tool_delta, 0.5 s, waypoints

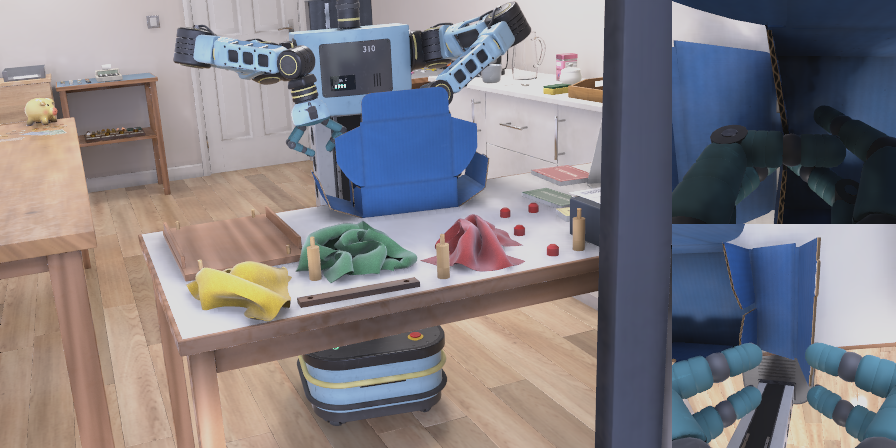R -60 360 1786, 18 98 -1, -97 18 -16, 26, tips 19 -21 108, 19 21 108, -19 24 111, -19 -24 111. L 224 463 1807, 4 96 -26, -99 0 -17, 0, tips 18 30 131, 19 23 90, -19 -7 128, -19 7 128. Base. Camera 491, -2 28 96, 100 7 0

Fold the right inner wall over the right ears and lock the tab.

R494515497504495500504t500499501i500502501m500499499r500501498 L499499505500499500500t500500500i500498506m500510496r500491496
